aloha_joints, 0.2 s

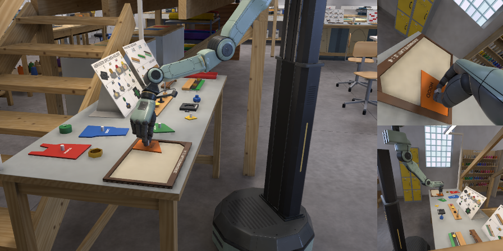R joints -10 34 47 29 -55 -52, 718 206 30, -1 0 -100, 63 77 0, 3, tips 20 40 149, 22 70 150, 8 54 76, -14 51 67. Torso joints 817. Base. Camera 977 1441 585, -31 -88 -36, -94 33 0
[-0.169, 0.585, 0.818, 0.507, -0.956, -0.914, 0.03, 0.020, 0.040, 0.149, 0.022, 0.070, 0.150, 0.008, 0.054, 0.076, -0.014, 0.051, 0.067, 0.817, 0.000, 0.000, 0.000]

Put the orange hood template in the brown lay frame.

[-0.170, 0.579, 0.821, 0.504, -0.948, -0.906, 0.04, 0.020, 0.039, 0.149, 0.022, 0.071, 0.150, 0.008, 0.054, 0.076, -0.014, 0.051, 0.067, 0.817, 0.000, 0.000, 0.000]
